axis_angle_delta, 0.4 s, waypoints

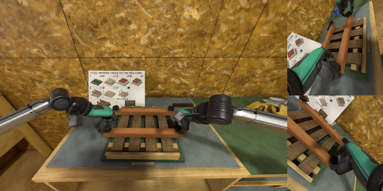R 430 -164 513, 0 1 -100, 98 18 0, 15, tips 17 28 124, 14 72 125, 6 45 63, -10 43 56, -22 42 51. L 434 161 515, 1 0 -100, -61 79 -1, 29, tips 15 -17 124, 15 -78 125, 6 -43 74, -10 -40 66, -21 -39 59. Base. Head 0 26. Camera 135 -1 870, 85 0 -52, 0 -100 0

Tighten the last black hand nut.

right position: -0.1 0.1 -0.1; rotation: -0.18 0.47 -0.86 0.3; gripper: 0.0; thumb: 0.8 3.1 -1.3; index: 0.5 -3.1 -1.1; middle: 0.0 0.0 0.0; ring: 0.0 0.0 0.0; little: 0.0 0.0 0.0
left position: -1.0 1.0 -0.1; rotation: 0.01 0.05 -1.00 0.6; gripper: 1.9; thumb: -0.1 -0.6 0.0; index: 0.0 0.8 0.0; middle: 0.0 0.0 0.0; ring: 0.0 0.0 0.0; little: 0.0 0.0 -0.1
